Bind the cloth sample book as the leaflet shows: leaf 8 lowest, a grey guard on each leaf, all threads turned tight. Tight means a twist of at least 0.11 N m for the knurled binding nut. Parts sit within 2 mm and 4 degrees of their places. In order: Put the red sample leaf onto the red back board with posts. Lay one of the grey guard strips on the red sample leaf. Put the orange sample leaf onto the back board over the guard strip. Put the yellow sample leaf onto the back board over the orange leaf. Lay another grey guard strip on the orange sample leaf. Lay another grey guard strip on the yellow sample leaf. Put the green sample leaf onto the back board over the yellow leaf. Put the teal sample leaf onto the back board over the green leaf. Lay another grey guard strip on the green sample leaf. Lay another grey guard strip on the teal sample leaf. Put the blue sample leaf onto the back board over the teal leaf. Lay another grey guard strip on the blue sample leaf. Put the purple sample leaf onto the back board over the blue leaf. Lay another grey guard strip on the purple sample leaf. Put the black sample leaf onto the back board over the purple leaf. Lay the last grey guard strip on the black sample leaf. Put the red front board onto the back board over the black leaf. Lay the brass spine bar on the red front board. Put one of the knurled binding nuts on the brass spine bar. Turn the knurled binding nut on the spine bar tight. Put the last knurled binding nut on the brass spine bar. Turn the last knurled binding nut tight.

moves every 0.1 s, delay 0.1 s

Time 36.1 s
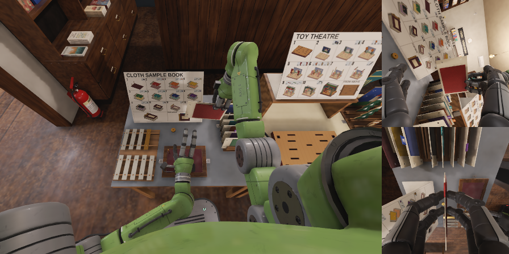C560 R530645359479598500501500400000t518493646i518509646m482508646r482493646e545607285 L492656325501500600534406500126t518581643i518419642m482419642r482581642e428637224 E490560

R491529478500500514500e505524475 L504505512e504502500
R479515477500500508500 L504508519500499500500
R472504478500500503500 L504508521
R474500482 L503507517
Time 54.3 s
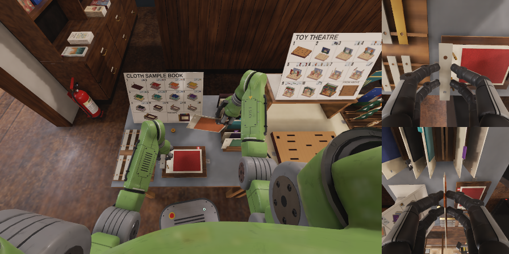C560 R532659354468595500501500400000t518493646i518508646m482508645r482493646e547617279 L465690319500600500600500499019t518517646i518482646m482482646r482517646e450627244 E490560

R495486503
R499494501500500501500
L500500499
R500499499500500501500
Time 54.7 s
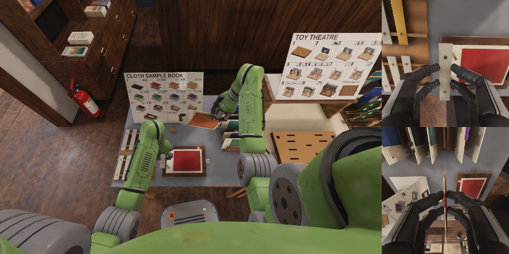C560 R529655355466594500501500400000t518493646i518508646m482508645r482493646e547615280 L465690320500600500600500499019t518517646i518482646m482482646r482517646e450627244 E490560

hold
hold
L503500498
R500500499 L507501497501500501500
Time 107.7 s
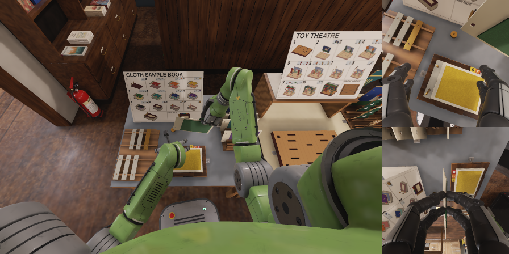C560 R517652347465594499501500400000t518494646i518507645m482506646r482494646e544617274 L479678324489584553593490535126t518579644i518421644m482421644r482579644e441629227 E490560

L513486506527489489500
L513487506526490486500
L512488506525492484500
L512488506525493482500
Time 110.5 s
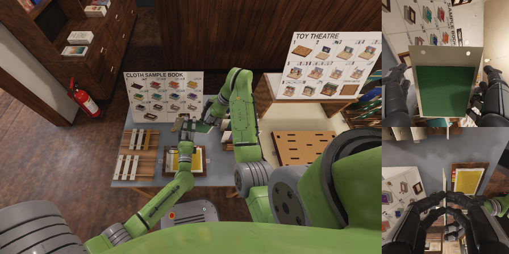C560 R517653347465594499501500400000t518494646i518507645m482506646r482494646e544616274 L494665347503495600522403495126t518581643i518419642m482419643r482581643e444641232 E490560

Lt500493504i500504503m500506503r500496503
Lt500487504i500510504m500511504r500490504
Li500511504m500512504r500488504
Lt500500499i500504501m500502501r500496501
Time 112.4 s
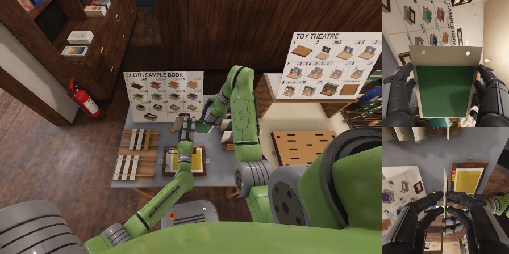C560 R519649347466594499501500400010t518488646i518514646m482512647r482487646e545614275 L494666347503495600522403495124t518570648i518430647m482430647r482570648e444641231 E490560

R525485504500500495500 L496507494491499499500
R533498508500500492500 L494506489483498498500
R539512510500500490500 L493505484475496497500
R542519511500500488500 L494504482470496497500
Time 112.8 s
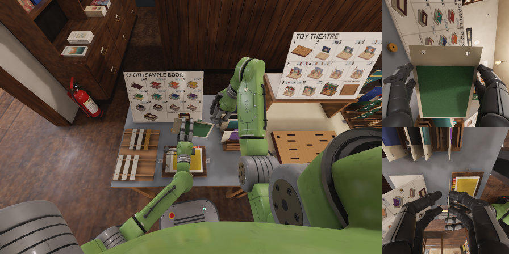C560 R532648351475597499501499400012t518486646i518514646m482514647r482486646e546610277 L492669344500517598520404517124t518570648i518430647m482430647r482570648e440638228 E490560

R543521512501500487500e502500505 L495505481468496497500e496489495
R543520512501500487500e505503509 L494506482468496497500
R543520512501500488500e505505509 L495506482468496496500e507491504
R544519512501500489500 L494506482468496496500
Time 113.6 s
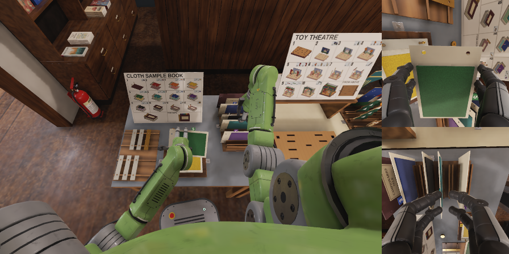C560 R569665361499600499501499400012t518486646i518514646m482514647r482485646e553613287 L487678328497587549508451587124t518570648i518430647m482430647r482570648e446632233 E490560

R527508506 L493520487473496498500
R514504503 L492521487474496498500
L492520487475496498500
L494516488479497498500
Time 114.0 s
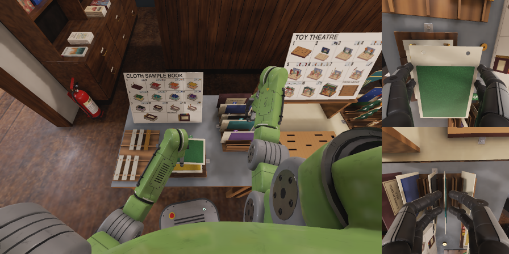C560 R576667362499600499501499400012t518486646i518514646m482514647r482485646e555613289 L484687322498599514503486599124t518570648i518430647m482430647r482570648e451630243 E490560

L495511491485498498500
L497506495492499499500
hold
hold
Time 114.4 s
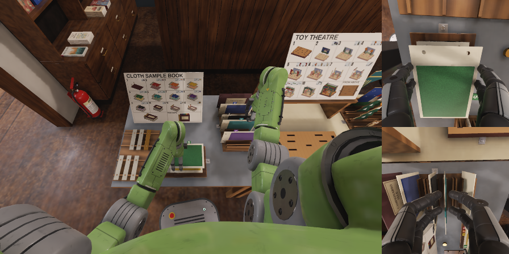C560 R576667362500600500501500400012t518486646i518514646m482514647r482485646e555613288 L483691319500600500501500600124t518570648i518430647m482430647r482570648e453629248 E490560

hold
L498500498
L497500497
L496501495501500501500
L496502495
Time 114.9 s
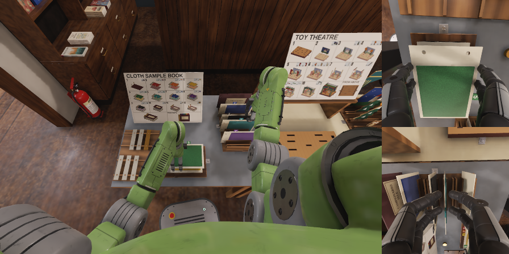C560 R576667362500600500501500400012t518486646i518514646m482514647r482485646e555613289 L483691319499600500501500600124t518570648i518430647m482430647r482570648e453630247 E490560

L497504496
L498506497
R500499499 L499507498
L499507499
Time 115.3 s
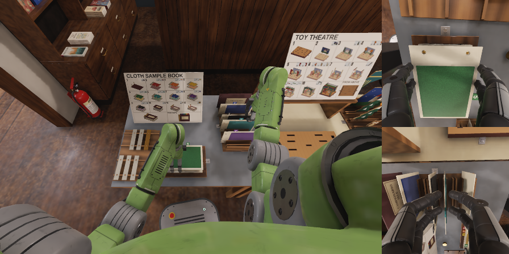C560 R576667362500600500501500400012t518486646i518514646m482514647r482485646e555613289 L482693318498600501501499600124t518570648i518430647m482430647r482570648e452630246 E490560

L500506499
L500504499
L500502499501500500500
L499500499
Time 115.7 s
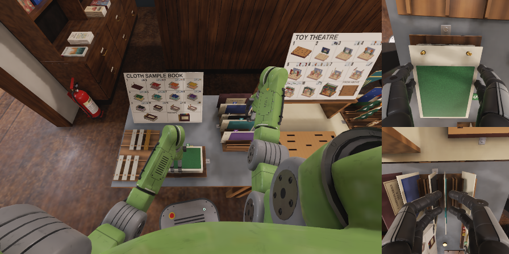C560 R576667362500600500501500400012t518486646i518514646m482514647r482485646e555613289 L482696318498600501501499600124t518570648i518430647m482430647r482570648e452631246 E490560

hold
hold
L499504499t500473504m500543504r500456504
L499508499
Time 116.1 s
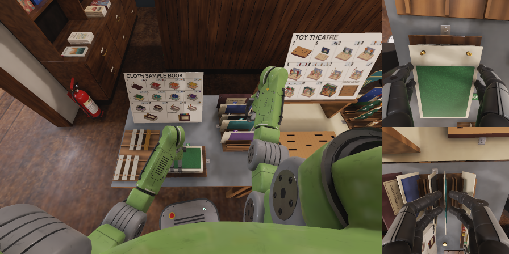C560 R576667362500600500501500400012t518486646i518514646m482514647r482485646e555613289 L482696318498600501501499600124t518570648i518430647m482430647r482570648e452631246 E490560

L499512499
L500513500
L500512499
L499507499
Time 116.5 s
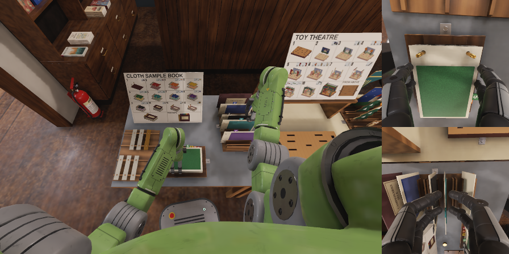C560 R576667362500600500501500400012t518486646i518514646m482514647r482485646e555613289 L482701318498600501501499600124t518570648i518430647m482430647r482570648e452632246 E490560

L499503499
hold
hold
hold
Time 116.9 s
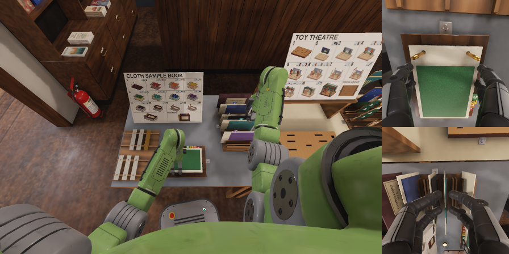C560 R576667362500600500501500400012t518486646i518514646m482514647r482485646e555613289 L482702318498600501501499600124t518570648i518430647m482430647r482570648e452633246 E490560

L500499499t500487503i500521505m500522505r500478505
L500498499t500499500i500500501m500500501r500500501
Lt500501500i500499500m500499500r500501500
Lt500502500i500499500m500499500r500501500
L499499498t500502500i500499500m500499500r500501499
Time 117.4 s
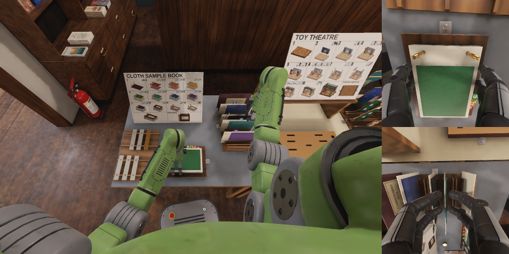C560 R576667362500600500501500400012t518486646i518514646m482514647r482485646e555613289 L482702318498600501501499600126t518572647i518427647m482428647r482572647e452633246 E490560

L499496499t500502500i500498499m500498499r500502499
L499483499t500507496i500493496m500493496r500508495
L500471499r500507496
L500476499t500505497
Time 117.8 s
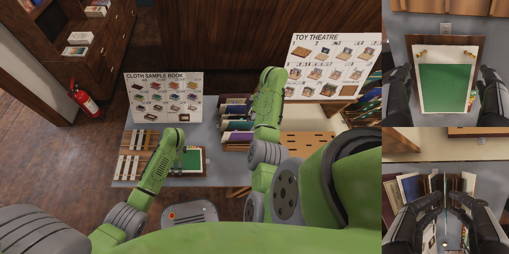C560 R576667362500600500501500400012t518486646i518514646m482514647r482485646e555613289 L482696318498600502501498600126t518578644i518422644m482422644r482578644e452631246 E490560

hold
Lr500501500
Lm500499500
L499499499500501500500t500493503i500502501m500501501r500499501
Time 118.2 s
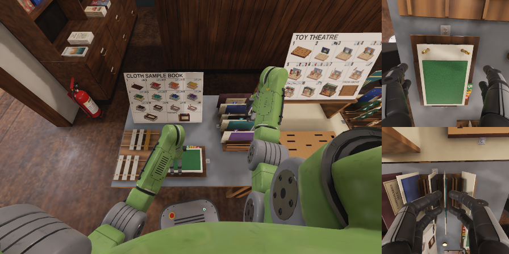C560 R576667363500600500501500400012t518486646i518514646m482514647r482485646e555613289 L482694318498600501501499600126t518580643i518420643m482420643r482580643e452631246 E490560

L498492499500506500500t500488504i500508504m500507504r500493504
L496486500500512500500t500488502i500511503m500512503r500488503
L490485504500521500500t500493501i500511503m500512503r500488503
L482487508499527500500t500498500i500511501m500510501r500489501
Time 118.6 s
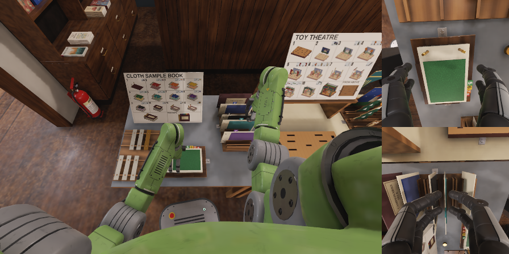C560 R576667362500600500501500400012t518486646i518514646m482514647r482485646e555613289 L480689319499600502517499599121t518567646i518430647m482431647r482569647e452629246 E490560

L475493511499530500500i500512500m500511500r500489500
L471497513499531500500t500499500i500511500m500511500r500489500
L469499513500531500500t500494500i500511500m500511500r500489500
L469499514500531500500t500490500i500511500m500511500r500489500
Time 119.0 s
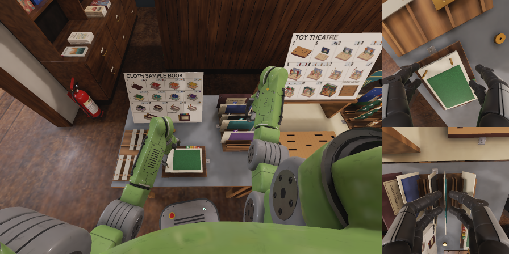C560 R576667362500600500501500400012t518486646i518514646m482514647r482485646e556613289 L469687324500600501557499582105t518565647i518444647m482444647r482556647e451627248 E490560

L469500513500531501500t500489500i500511500m500511500r500489500
L469500514500530501500t500490500i500511500m500511500r500489500
L466502515500528500500t500491500i500511500m500511500r500489500
L462505518500524500500t500491500i500511500m500512500r500488500
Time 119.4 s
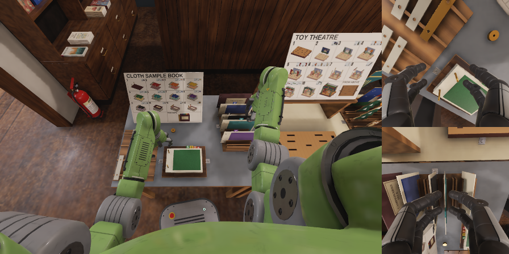C560 R576667362500600500501500400012t518486646i518514646m482514647r482485646e556613289 L456688330500600500586500551078t518552647i518457647m482457647r482543647e450625253 E490560

L458509520500520501500t500491500i500512500m500512500r500488500
L455513521501518501500t500491500i500512500m500512500r500488500
L453514521501517500500t500491500i500512500m500512500r500488500
L452514521501516500500t500489500i500506500m500506500r500494500
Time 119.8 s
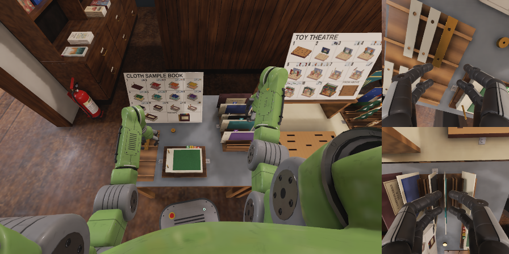C560 R576667362500600500501500400012t518486646i518514646m482514647r482485646e556613288 L439693339500600500596500527053t518540647i518471647m482471647r482529647e446624262 E490560

L452513522501516501500t500488500i500506500m500506500r500494500
L454513521500515501500t500488500m500504500
L462510518500513501500t500497499i500506499m500506499r500494499
L473507513501510501500t500490496i500517494m500517494r500483494
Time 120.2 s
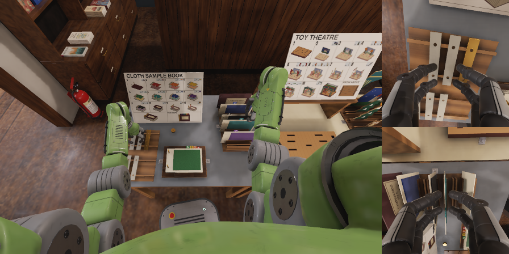C560 R576667362500600500501500400012t518486646i518514646m482514647r482485646e556613288 L421698348500600499600500506034t518527647i518477647m482477647r482523647e439621274 E490560

L486504506t500495500i500500499m500501500r500500499
L495501501t500492499i500508498m500508498r500492498
Lt500500502i500492503m500492503r500508503
Li500494502r500506502
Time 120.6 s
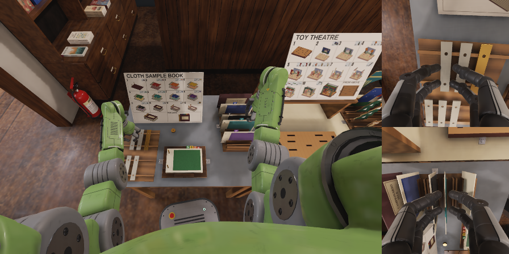C560 R576667362500600500501500400012t518486646i518514646m482514647r482485646e556613288 L417700350500600500600500501020t518520646i518485645m482485645r482515645e437621276 E490560

hold
Lt500501500
hold
L500499500
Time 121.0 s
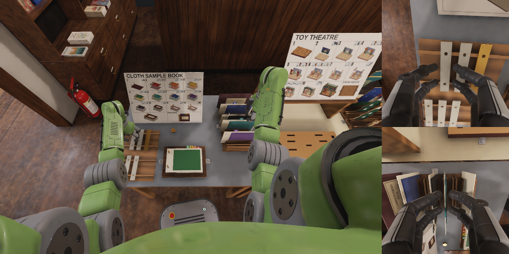C560 R576667362500600500501500400012t518486646i518514646m482514647r482485646e556613288 L417700350499600500600501501029t518522646i518478647m482478647r482522646e437621276 E490560

hold
hold
hold
R500504499 L500503499500501500500
R500509499 L499507499
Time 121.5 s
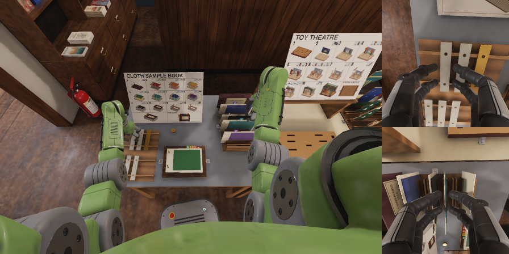C560 R576668362500600500501500400012t518486646i518514646m482514647r482485646e556614288 L417700350499600500600501501029t518522646i518478647m482478647r482522647e437621277 E490560

R500514499 L499511499
R500516500 L499512499
R500516499 L498510499
R499514499 L497507499
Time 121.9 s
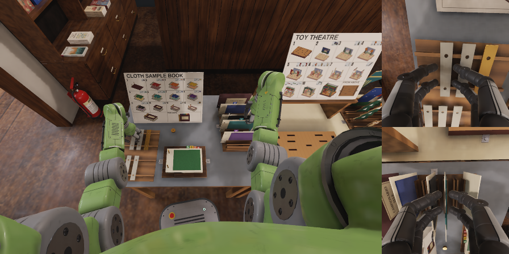C560 R576674362500600500501500400012t518486646i518514646m482514647r482485646e556616288 L416705350499600500600501501029t518522646i518478647m482478647r482522647e437622278 E490560

R499511498 L497505499
R500508498 L497503499
Lm500499500
R500501499 L499501499500501500500
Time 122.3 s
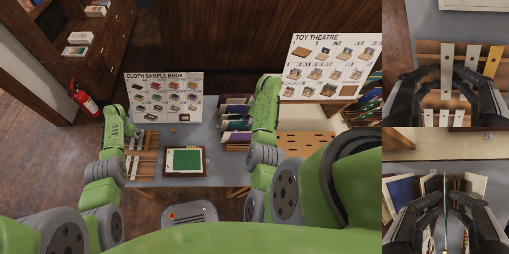C560 R576678362500600500501500400012t518486646i518514646m482514647r482486646e556618288 L415706350500600500600500501029t518522646i518478647m482478647r482523647e436622279 E490560

L499501499
hold
Rt500502500i500498500m500497500r500502500 Lt500498500i500503500m500502500r500497500
Rt500504500i500495500m500495500r500504500 L499500498t500495500i500505500m500505500r500495500
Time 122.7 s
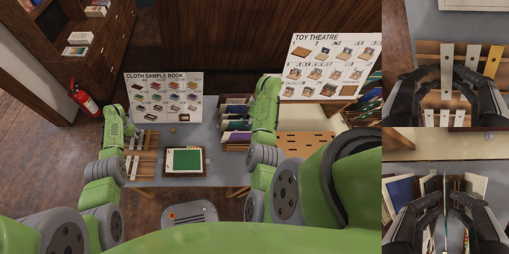C560 R576678362500600500501500400012t518487646i518514646m482514647r482487646e555618288 L415706350500600500600500500028t518522646i518478647m482478647r482523647e436622279 E490560

Rm500495500 L499499498
Rt500504500i500495500m500495499r500504500 Lt500496500i500505500m500505500r500495500
Rt500504500i500495500m500494499r500504500 L500499499t500499500i500501500m500501500r500499500
Rt500499500i500495500m500499500r500504500 Lt500495498i500508497m500508497r500492497
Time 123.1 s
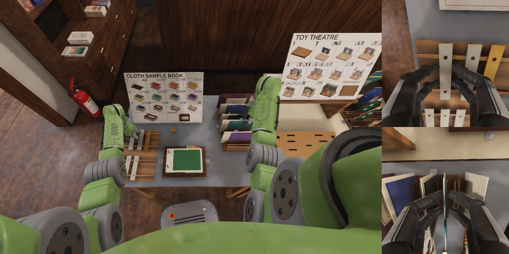C560 R576678362500600500501500400003t518491646i518509647m482509647r482490647e556618288 L415706350500600500600500500022t518519647i518481647m482482647r482519647e436622278 E490560

R500498499t500502499i500495498m500495498r500504498 Lt500489496i500516494m500515494r500485494
R500493499t500508496i500489494m500488494r500511494 L502494498t500486494i500521491m500520491r500480492
R499485499t500513494i500482490m500482490r500518490 L505487497i500520492
R498476499t500513493i500482490m500481490r500519490 L514477491i500519492m500519492
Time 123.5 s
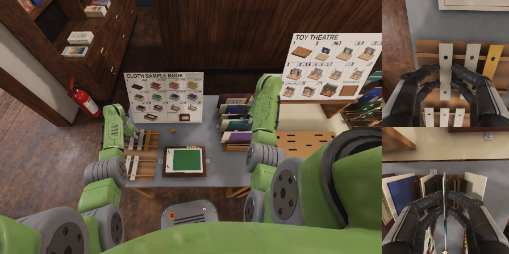C560 R576675362500600500501500400000t518491646i518508646m482507646r482491646e556617288 L416703349499600500600501500019t518517646i518483646m482483646r482518646e437622277 E490560

R494471499500500502500t500512494m500482491r500518491 L524470485
R481474498500500507500 L532466480
R468482498500500511500 L536468478
R457490498499500513500 L540477477
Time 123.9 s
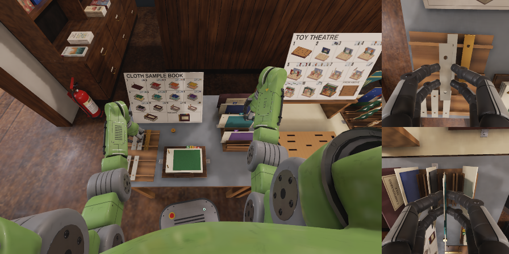C560 R569666362492600500501500400000t518492645i518507646m482507646r482492646e555613288 L428691343499600501600501500019t518517646i518483646m482483646r482518646e443622267 E490560

R452493499499500513500 L543487476
R449495499500500512500 L546496474
R449496499500500510500 L547500472
R449496498500500509500 L548502471
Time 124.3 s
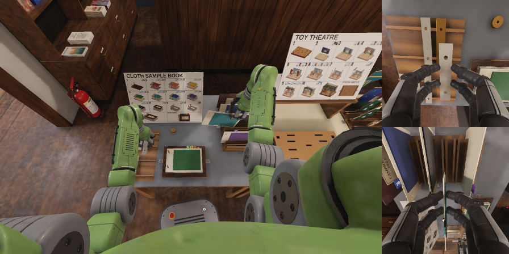C560 R548664362476597500501500400000t518492645i518507646m482507646r482492646e551615287 L446688333499600501600501500019t518517646i518483646m482483646r482518646e448623255 E490560

R451495496500500509500e494505499 L547502472e507499477
R459490491500500507500 L544503474
R469485485500500506500 L539504477
R482482481 L529505483
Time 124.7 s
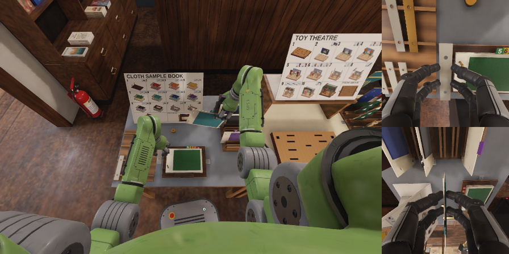C560 R531661359467595499501500400000t518492645i518507646m482507646r482492646e547617284 L464690322499600500600501500019t518517646i518483646m482483646r482518646e450624246 E490560

R493483482 L519504489
R499489488 L509502494
hold
R500499499 L500500499500500499500
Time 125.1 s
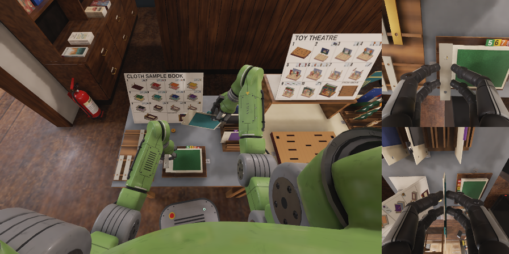C560 R529656355466594500501500400000t518492645i518507646m482507646r482492646e547616281 L469691320499600500600501500019t518517646i518483646m482483646r482518646e450624245 E490560

hold
hold
L499499499
hold
R500499498
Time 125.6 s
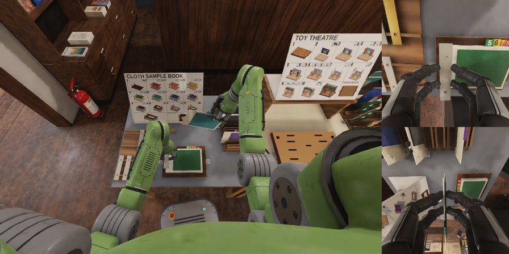C560 R529656355466594499501500400000t518492645i518507646m482507646r482492646e547616280 L469691320500600500600500500019t518517646i518483646m482483646r482518646e450624245 E490560

R500499498 L499499499
L499499499
hold
hold
L501500498
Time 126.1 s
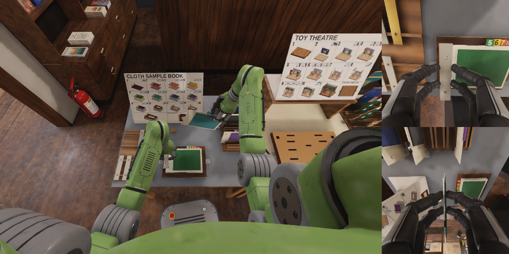C560 R529656355466594499501500400000t518492645i518507646m482507646r482492646e547616280 L469691320500600500600500500019t518517646i518483646m482483646r482518646e450624245 E490560

L502502496
L503504495501501500500
L503506496
L503508497
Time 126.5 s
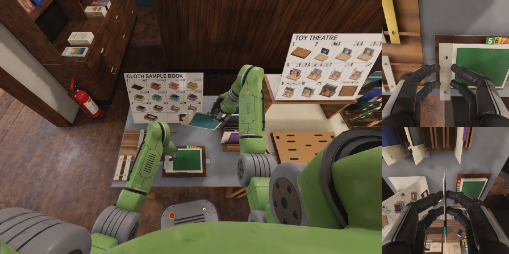C560 R529656355466594499501500400000t518492645i518507646m482507646r482492646e547616280 L470692319500600501600500499019t518517646i518483646m482483646r482518646e450625243 E490560

L501509498
L500508499500501500500
L500506500
L500503499
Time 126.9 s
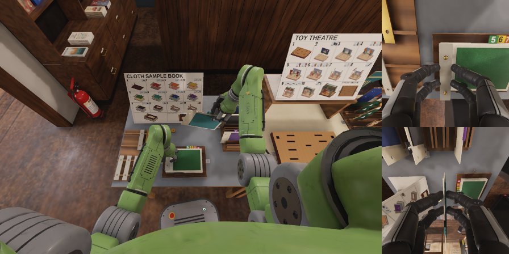C560 R529656355466594499501500400000t518492645i518507646m482507646r482492646e547616280 L470696318500600501600500498019t518517646i518483646m482483646r482518646e450626244 E490560

hold
hold
hold
L500502499
L500506499
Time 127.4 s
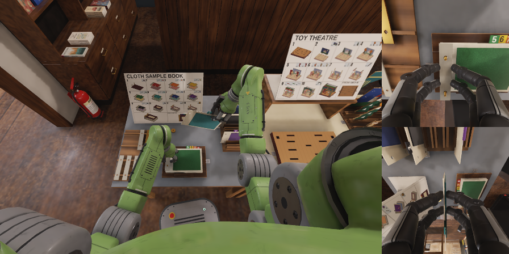C560 R529656355466594499501500400000t518492645i518507646m482507646r482492646e547616280 L470696318500600501600500498019t518517646i518483646m482483646r482518646e450626244 E490560

L500509499
L500509499
L500507499
L499505499
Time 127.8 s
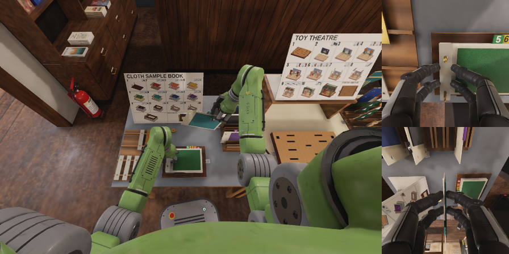C560 R529656355466594499501500400000t518492645i518507646m482507646r482492646e547616280 L470700318500600500600500498019t518517646i518483646m482483646r482518646e450627244 E490560

hold
Lm500518493
Rm500483492r500518491
hold
Lt500490496i500515494m500514495r500486495
